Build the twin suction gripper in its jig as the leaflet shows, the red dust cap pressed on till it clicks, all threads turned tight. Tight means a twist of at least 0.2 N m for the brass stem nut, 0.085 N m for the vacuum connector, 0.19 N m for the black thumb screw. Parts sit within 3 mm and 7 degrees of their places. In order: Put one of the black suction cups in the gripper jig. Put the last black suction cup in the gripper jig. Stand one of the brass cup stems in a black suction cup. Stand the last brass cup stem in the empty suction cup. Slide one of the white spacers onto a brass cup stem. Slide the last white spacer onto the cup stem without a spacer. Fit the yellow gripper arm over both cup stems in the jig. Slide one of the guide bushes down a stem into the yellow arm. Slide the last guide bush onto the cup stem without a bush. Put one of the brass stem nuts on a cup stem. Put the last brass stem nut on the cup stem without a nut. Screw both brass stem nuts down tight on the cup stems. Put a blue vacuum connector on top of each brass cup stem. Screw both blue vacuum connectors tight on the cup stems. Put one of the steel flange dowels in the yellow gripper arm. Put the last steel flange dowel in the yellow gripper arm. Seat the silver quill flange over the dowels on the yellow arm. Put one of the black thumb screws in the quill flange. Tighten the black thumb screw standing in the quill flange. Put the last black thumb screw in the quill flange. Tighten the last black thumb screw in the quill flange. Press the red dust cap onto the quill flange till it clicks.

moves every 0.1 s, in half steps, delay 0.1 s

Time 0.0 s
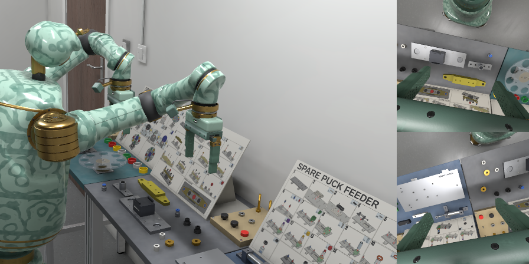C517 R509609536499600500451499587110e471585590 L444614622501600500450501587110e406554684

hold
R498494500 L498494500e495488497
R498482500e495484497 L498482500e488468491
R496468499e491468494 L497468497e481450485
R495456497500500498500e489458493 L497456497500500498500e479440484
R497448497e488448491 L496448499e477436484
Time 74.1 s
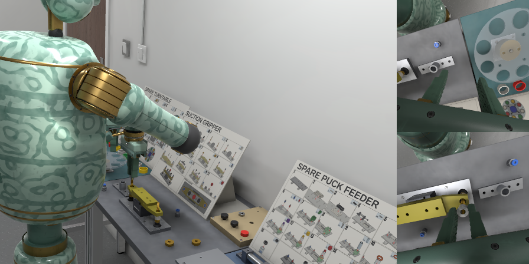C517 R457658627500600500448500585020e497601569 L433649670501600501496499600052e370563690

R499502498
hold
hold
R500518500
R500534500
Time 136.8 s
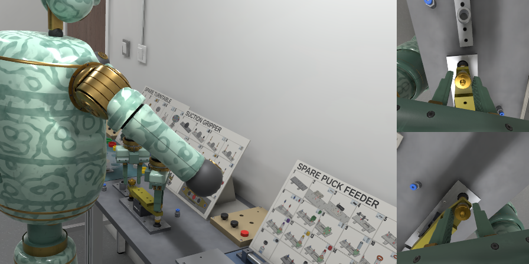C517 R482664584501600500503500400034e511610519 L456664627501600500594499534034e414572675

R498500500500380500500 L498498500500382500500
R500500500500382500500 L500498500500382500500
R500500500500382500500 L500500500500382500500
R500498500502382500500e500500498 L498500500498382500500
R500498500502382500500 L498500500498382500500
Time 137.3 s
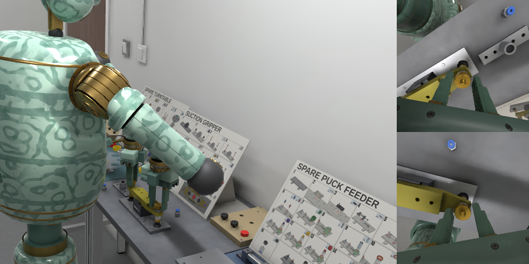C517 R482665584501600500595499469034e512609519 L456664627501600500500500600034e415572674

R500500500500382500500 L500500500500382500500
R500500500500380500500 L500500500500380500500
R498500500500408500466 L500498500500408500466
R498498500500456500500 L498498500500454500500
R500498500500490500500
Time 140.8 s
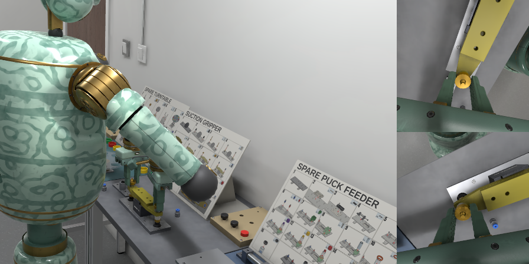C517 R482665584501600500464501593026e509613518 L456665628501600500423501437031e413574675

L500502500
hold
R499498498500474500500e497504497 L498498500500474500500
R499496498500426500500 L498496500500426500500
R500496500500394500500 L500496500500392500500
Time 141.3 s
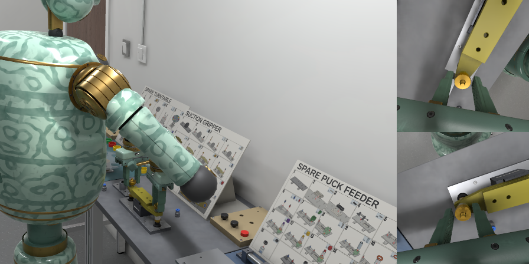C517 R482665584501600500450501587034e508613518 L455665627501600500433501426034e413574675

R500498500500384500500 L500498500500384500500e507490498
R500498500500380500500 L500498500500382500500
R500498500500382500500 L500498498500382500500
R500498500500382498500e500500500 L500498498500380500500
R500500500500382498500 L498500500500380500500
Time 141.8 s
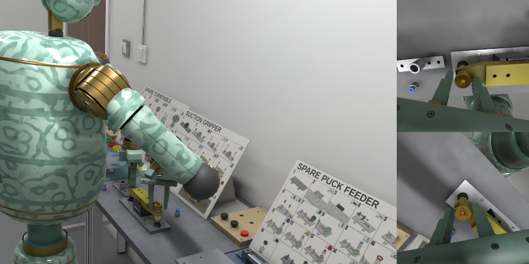C517 R482665584501600500400501496034e510612518 L456665627501600500535499406034e414573675

R498500500500380500500 L498500500500380500500
R500500500500382500500 L500500500500382500500
R500500500500380500500e500498498 L500498500500382500500
R500500498500382500500 L500498500500382500500
R499500498500382500500 L498500500500382500500
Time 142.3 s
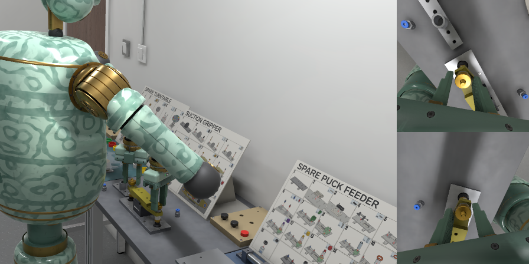C517 R482665584501600500460500409034e510611519 L456664627501600500599499490034e415572675

R498500500500382500500 L498500500500382500500
R500498500500382500500e502500500 L500500500500382500500
R500498500500380500500 L500500500500380500500
R498500500502382500500 L500498500500382500500
R500498500502382500500 L500498500500382500500
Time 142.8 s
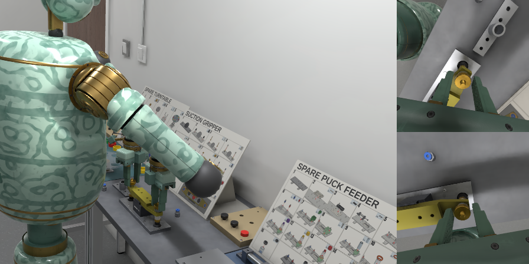C517 R482665584501600500572499431034e511610519 L455665627501600500544499590034e415571674

R500498500500382500500 L500500500498382500500
R500500500500382500500e500500500 L498500500498382500500
R500500500500382500500 L498498500500382500500
R498500500500382500500 L500498498500382500500
R498500500502408500466 L500500498500408500466
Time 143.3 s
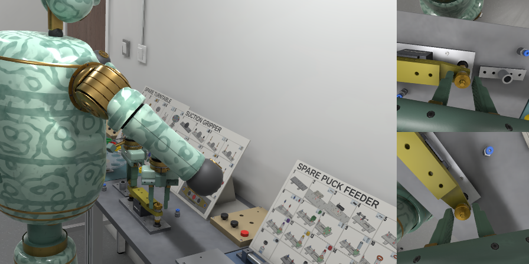C517 R482665584501600499597499523034e512609519 L455664628501600500448500585034e415571674

R500498500502454500500 L498500500500454500500
hold
hold
hold
hold
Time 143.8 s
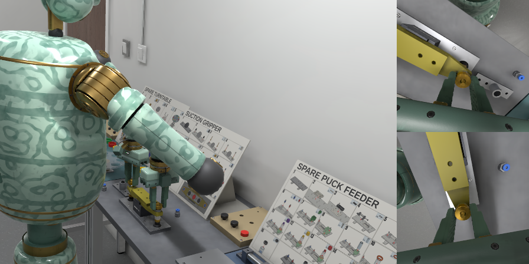C517 R482665584501600500586499552026e512609519 L455665627501600500424501565026e415571674

R500500500500526500500 L500500500500526500500
R500500500500574500500e494506499 L500502500500574500500
R500502500500608500500 L500502500500608500500
R500504500500618500500 L498504500500618500500
R500504500500618500500 L498504500500620500500
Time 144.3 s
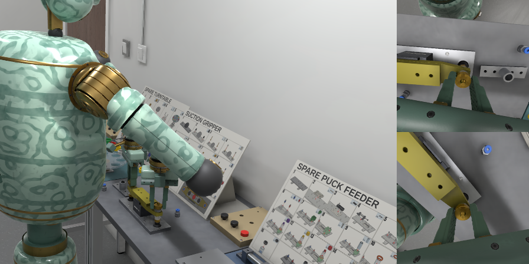C517 R482665584501600500599499486026e511610519 L456665627501600500482500598026e415571674

R500504500500618500500 L498504500500622500500
R500502500498620500500e492510498 L500504500500622500500
R500502498500620500500 L500502498502620500500
R500502500500620500500 L499502498502620500500
R500502500500620500500 L499500498500620500500
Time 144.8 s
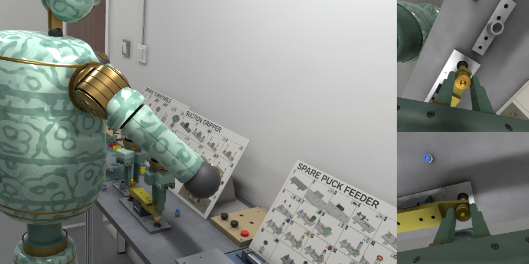C517 R482665584501600500532500405026e510611518 L456665628501600500580499559027e415572674

R498502500500620500500 L498500500500620500500
R498500501500622500500 L496500499500622500500
R498500501500620500500e494510499 L498500500500620500500
R500500500500620500500 L498500500500620500500e505496497
R500500500500620500500 L500500500502620500500
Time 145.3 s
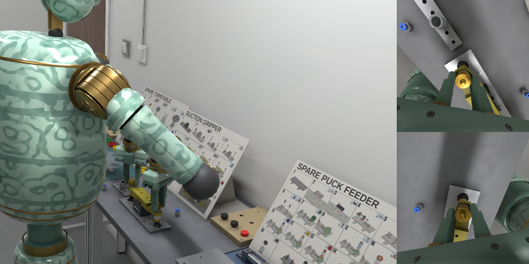C517 R482665584501600500437501422026e510612518 L455665627501600500594499465027e414573675

R500500500500620500500 L500500500502620500500
R501500502502620500500 L500500500500620500500
R501498502502620500500e495506497 L500498500500620500500
R502498500500620500500 L500498498500618500500
R502500499500620500500 L500498498500620500500
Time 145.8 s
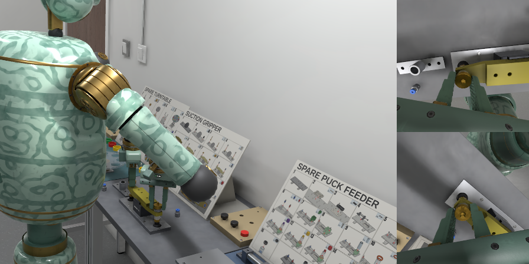C517 R482665584501600500402501522026e508613518 L455665628501600500511500401027e414573674

R500498500500620500500 L500500500500622500500
R499498498500620500500e494506499 L499500498500620500500
R498500500500592500500 L499500498500594500500
R498500500500546500500 L499500498500546500500
R498500500500514500500
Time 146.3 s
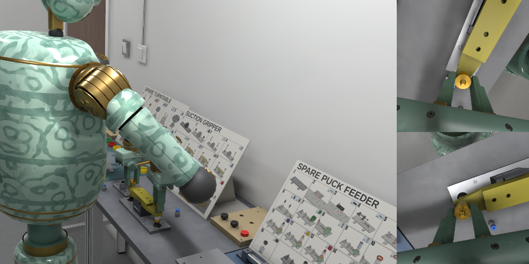C517 R483665584501600500462501592027e508614518 L456665628502600500424502435026e414573675

hold
hold
R498500500500500500510 L499498498500502502510
R498500500500500500508 L499498498500502502509
L499498498500500500500
L500500500
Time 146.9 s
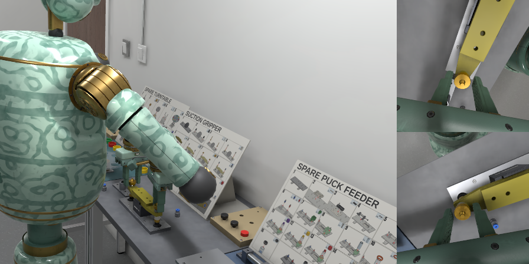C517 R482665584501600500464501593034e508614518 L455665627501600500422501437035e414573674

R500498500500474500500 L500500500500474500500
R500496500500428500500 L500498500500428500500
R498496500500396500500 L500496500500396500500
R498496500500386500500e500500500 L498496500500386500500
R500498500500386500500 L498498500500384498500
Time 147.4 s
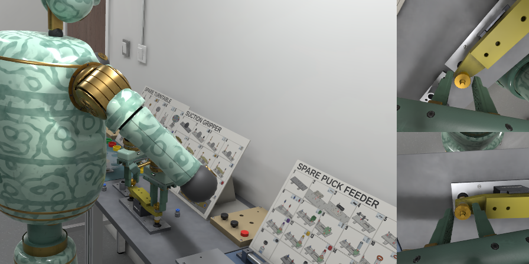C517 R482665584501600500426501567034e508613518 L456665627501600500459501409035e414573674

R500498500500384500500 L500498500500384498500
R502498500500384500500 L500498500500384500500
R500500500500384500500 L500500500500384500500
R500500498500384500500e500500500 L500500500500384500500
R500500498500384500500 L498500500500384500500
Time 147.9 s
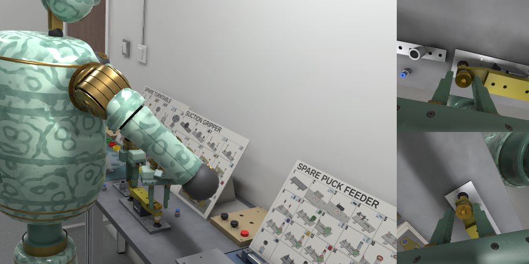C517 R482665584501600500406501467034e509612518 L456665627501600500561499421035e414572675

R498500500500386500500 L498500500500386500500
R500500500500386498500 L500500500500386500500
R500498500500384498500e500498500 L500498500500384500500
R498498500500384500500 L498498500500384500500
R498500500500384500500 L498500500500384500500
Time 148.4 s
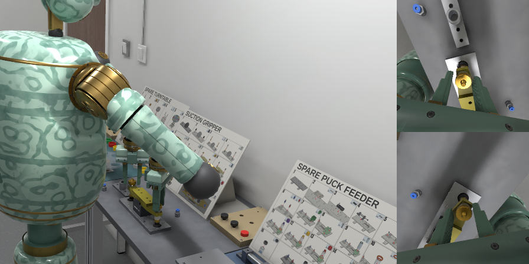C517 R482665584501600500485500401034e510612518 L456665628501600500599499517035e415572674

R500500500500384500500 L500500500500384500500
R500500500500384500500e502500499 L500500500500384500500
R500498500500384500500 L498498500500384500500
R498498500500410500466 L499498498500410500466
R500498500500456500500 L500498500500456498500
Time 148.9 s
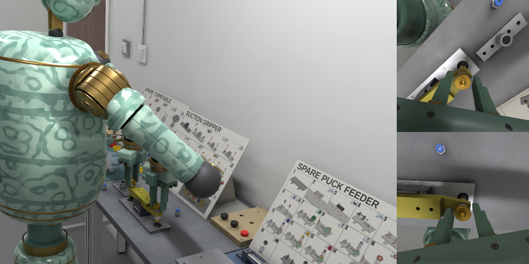C517 R482665584501600499580499441034e511611519 L455665628501600500532499595035e415571674

L500500500
hold
L500500500500500500500
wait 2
R500502500502524500500 L500502500500524500500
R500502500502548500500 L500502500500548500500
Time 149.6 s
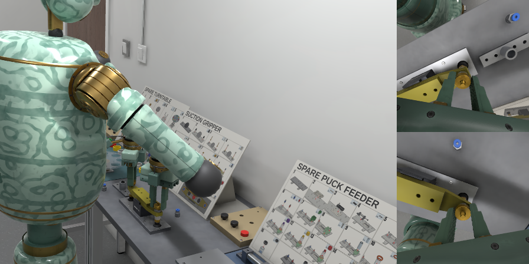C517 R482665584501600499590499456026e511610519 L455664627501600501514499599026e415571674

R500504500500560500500 L498504500500558500500
R500504500500560500500 L499504498500560500500
R500504500500560500500e493510496 L499504498500560502500
R500504500500562500500 L499504498500560502500
R498504500500560500500 L499504498500560500500
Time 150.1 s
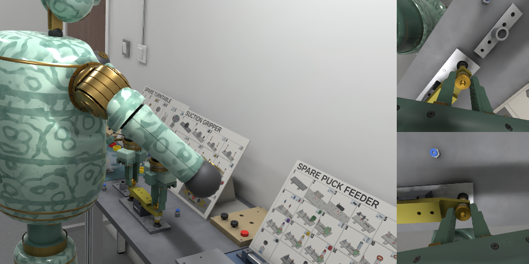C517 R482665584501600500560499420026e510611519 L456665628501600500558499582026e415572674

R498502500500560500500 L499504498500560500500
R498502500500560500500 L499504498500560500500
R498502500500560502500 L497504497500562500500
R498502501500560502500 L497502497500562500500e502496499
R498502501500562500500 L497502497500560502500
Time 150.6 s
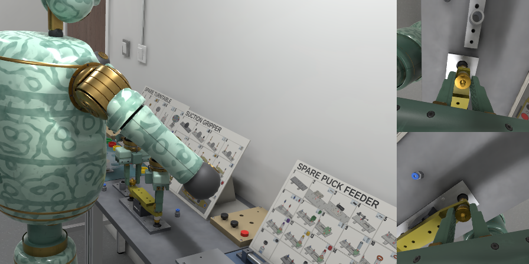C517 R483665584501600500510500401026e510611518 L456665628502600500591498540027e415572674

R498500501500562500500 L496502499500558502500
R498500501502560500500e495508497 L498500500500560500500
R498500501500558500500 L498500500500562500500
R498500500500558500500 L498500500500560500500
R500500500500560500500 L498500500500558500500
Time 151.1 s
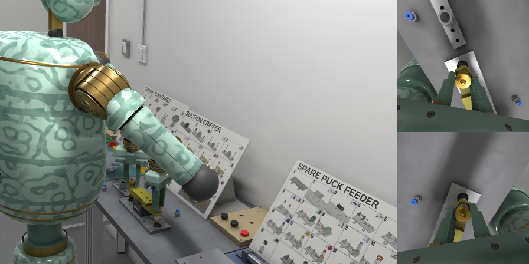C517 R482665584501600500452500412026e509612518 L456665627501600500598499481027e415572674

R500500500500560500500 L498500500500558500500
R500500500500560500500 L498500500500558500500
R500500502500560500500 L498500500500558500500
R501500502500560500500e492506498 L500500500500560500500
R502500500500558500500 L500500500500560500500
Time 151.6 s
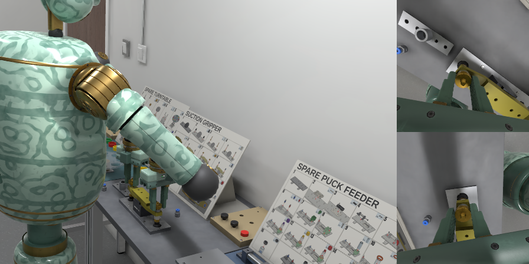C517 R482665584501600500416500445026e509613518 L455665627501600500578499438027e415573674

R500500498500558500500 L500500500500558500500
R502500500500558498500 L500500500500558500500
R502500500500560498500 L500500500500560500500
R502500500500560500500 L500500498500560500500
R502500500500560500500 L500500498500558500500
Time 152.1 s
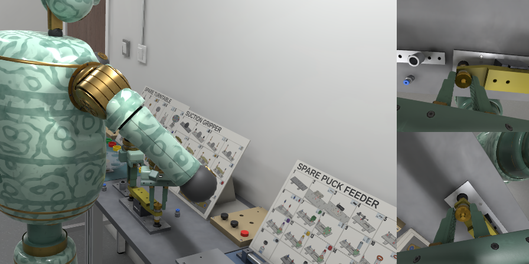C517 R482665584501600500400501501026e508613518 L455665628501600500529500404026e414573674

R502500500500560500500 L502500499500556500500
R502498500500558500500 L500500498500558500500
R502498500500558500500e494506499 L500498498500560500500
R500498500500558500500 L500498498500560500500
R498500500500558498500 L500500500500558500500e502496500
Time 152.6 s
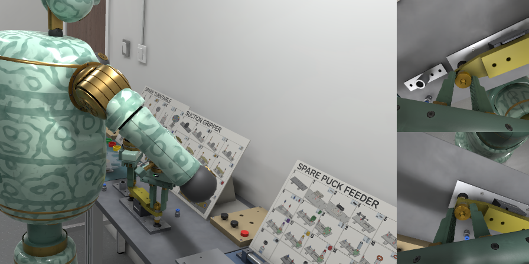C517 R482665584501600500413501549026e508614518 L455665628501600500481500402027e414573674

R498500500500558500500 L498500500500558500500
R498500500500558500500 L499500498500558500500
R498498500500558500500 L499498498500558500500
R498498500502554500500 L499498498500556500500
R498500500502536500500 L499500498498536500500
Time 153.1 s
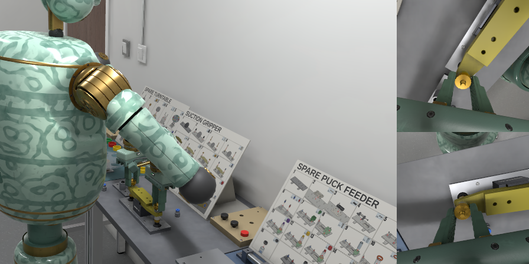C517 R483665584501600499450501586026e507614518 L456665628501600501434501425027e415573674

hold
L496500499
hold
R498500500500500500510 L496500499500500500510
R498500500500500500509
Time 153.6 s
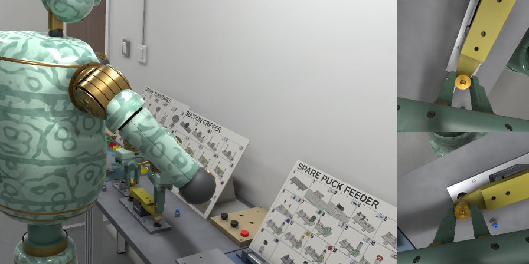C517 R483665584501600500464501593026e507614517 L456665627502600500423501437026e414573675

hold
R498498500
hold
hold
R500496500 L500496500
R500482500 L500480500
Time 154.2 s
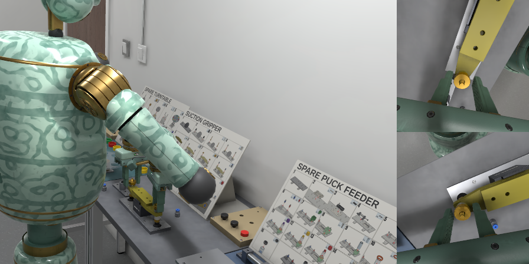C517 R482665584501600500464501593035e507614518 L455665627502600500423501437036e414573675

R501468502500496500500 L498464501500494500500
R513474520500472500500e507490520 L482462512500472500500
R525488539500444500497e500498531 L467468525500446500497
R530504551500422500500e494504538 L454486536500422502500
R534514554500410500500e491508537 L446506542500408502500
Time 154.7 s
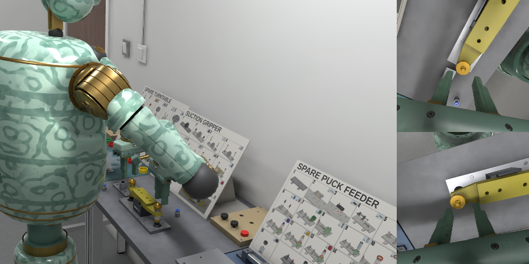C517 R485660588501600500445500583034e509612522 L452658630502600500437501422035e410567678

R533520550500404500500 L446516540500402500500
R529524547500404498500 L449520537500402500500
R529530547502404499500 L452526535500400500500
R528536544502406500500 L454530536500400500500
R522542535502418499500 L454536536500402502500
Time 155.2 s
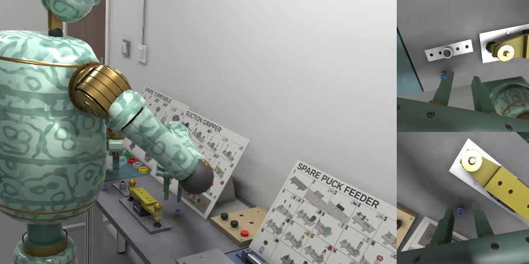C517 R494667603500600499400500503032e506615534 L437663642502600500531500405033e392570686

R514544524502436499500 L454542534500406500500e434544510
R508528510502464499500 L463546526500420500500e441550504
R501510502 L472546520500436500500
L487528511502464500500
hold
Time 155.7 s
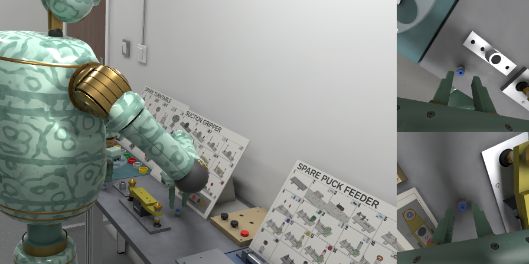C517 R497674607500600500407500464032e504616536 L428673649501600500585499447033e380578687

hold
hold
R500512500 L500512498
R500524498 L502524499
R500520500 L500520498
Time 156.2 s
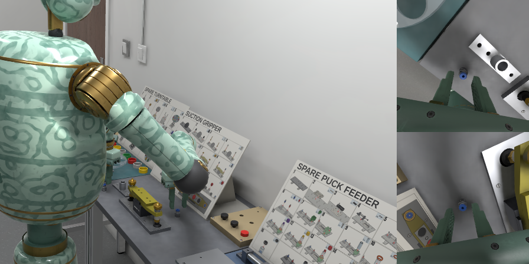C517 R497676607501600500407501464032e503617536 L428676649501600501588499452033e381580687

R500510500500500500476 L500510500500500500476
hold
hold
hold
hold
L500500500500500498490
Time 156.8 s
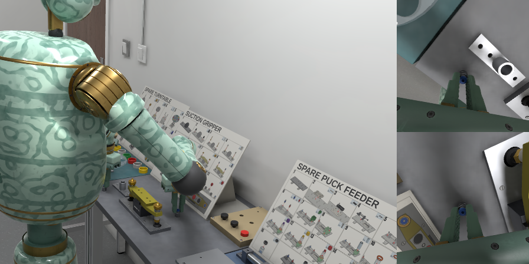C517 R497679607500600500407500464013e502618536 L428679649501600501588500452013e381582686

L500498500
R500494498 L498494500
R499488498500492500500 L500488498500494500500
R496472493500460500500 L508470492498464500500
R493460488498426500500 L518452486498430500500
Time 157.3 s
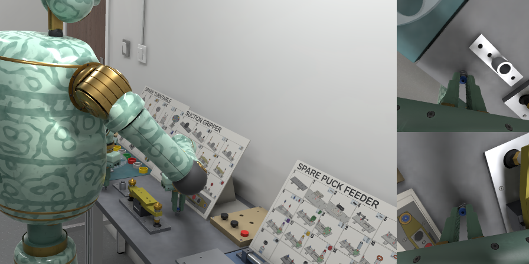C517 R497676606501600500412501453013e504616535 L429675649502600500592498462013e380580686

R490460483498406500500e515486489 L524448479500410502500
R487466478500402500500 L529454476500402502500
R487470478500402500500 L529462476500398500500
R487474478500400500500 L529466476500398500500
R487476480498400500500 L531468477500398500500
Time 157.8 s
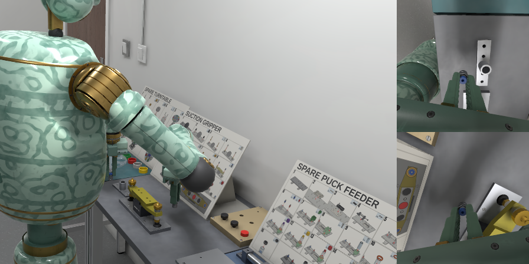C517 R494667601501600500483500401013e508612531 L436664643502600501587498549013e386577686

R487476478498400500500 L531470475498396500500
R485478478500400500500e508494485 L531472475498396500500
R486478476500400500500e504496483 L531472475500396500500
R486478476500400500500e506496485 L532472473500398500500
R486480476500400500500e508494485 L534474472498398500500
